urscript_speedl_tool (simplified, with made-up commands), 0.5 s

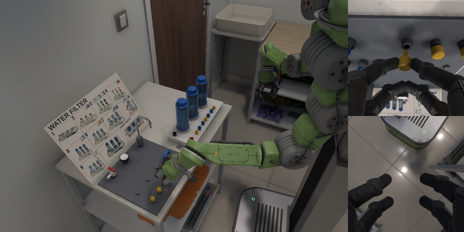R 469 916 1172, 7 97 -25, -97 0 -25, 38, tips 18 -27 147, 18 27 146, -18 27 147, -18 -27 147. L -93 848 621, -50 82 29, -51 0 -86, 10, tips 18 12 145, 18 -15 146, -18 -5 145, -18 4 145. Base. Camera 912, -4 66 75, 100 5 0

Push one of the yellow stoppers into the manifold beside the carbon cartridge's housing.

right: speedl(in_tool([0.000, 0.000, 0.000, 0.00, 0.00, 0.00]), a=5)
right: rq_move(178)
right: set_thumb([0.000, 0.000, 0.000])
right: set_index([0.000, 0.000, 0.000])
right: set_middle([0.000, 0.000, 0.000])
right: set_ring([0.000, 0.000, 0.000])
left: speedl(in_tool([-0.049, -0.167, -0.078, 0.00, 0.00, 0.00]), a=5)
left: rq_move(255)
left: set_thumb([0.000, 0.000, 0.000])
left: set_index([0.000, 0.000, 0.000])
left: set_middle([0.000, 0.000, 0.000])
left: set_ring([0.000, 0.000, 0.000])
set_base([0.000, 0.000, 0.000])
